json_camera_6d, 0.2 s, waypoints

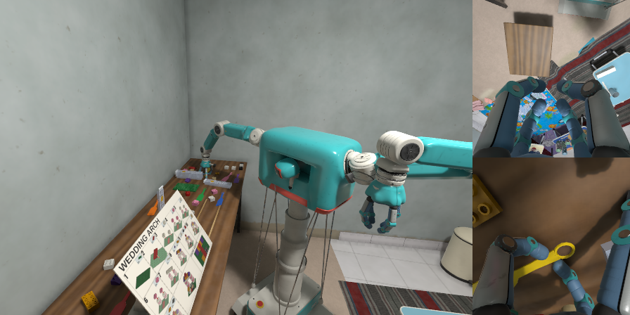R -239 137 1724, -5 93 36, -98 2 -18, 13, tips 0 -13 110, 96 0 108, 0 12 110, -93 0 111. L 374 178 582, -3 94 33, -2 -33 94, 23, tips 0 18 123, 18 0 123, 0 -18 123, -18 0 123. Base. Camera 710, 3 -94 -33
{"right": {"position": [-0.239, 0.137, 1.724], "rotation": [0.178, 0.362, -0.915, -0.983, 0.016, -0.185], "gripper": 0.013, "thumb": [0.000, -0.013, 0.110], "index": [0.096, 0.000, 0.108], "middle": [0.000, 0.012, 0.110], "ring": [-0.093, 0.000, 0.111]}, "left": {"position": [0.374, 0.178, 0.582], "rotation": [-0.999, -0.023, -0.024, -0.015, -0.331, 0.944], "gripper": 0.023, "thumb": [0.000, 0.018, 0.123], "index": [0.018, 0.000, 0.123], "middle": [0.000, -0.018, 0.123], "ring": [-0.018, 0.000, 0.123]}, "base": [0.000, 0.000, 0.000]}

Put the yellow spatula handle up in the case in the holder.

{"right": {"position": [-0.239, 0.133, 1.722], "rotation": [0.177, 0.362, -0.915, -0.983, 0.018, -0.183], "gripper": 0.000, "thumb": [0.000, -0.009, 0.107], "index": [0.092, 0.000, 0.112], "middle": [0.000, 0.005, 0.106], "ring": [-0.090, 0.000, 0.114]}, "left": {"position": [0.374, 0.177, 0.582], "rotation": [-0.999, -0.023, -0.024, -0.015, -0.330, 0.944], "gripper": 0.022, "thumb": [0.000, 0.019, 0.123], "index": [0.018, 0.000, 0.124], "middle": [0.000, -0.018, 0.123], "ring": [-0.018, 0.000, 0.123]}, "base": [0.000, 0.000, 0.000]}
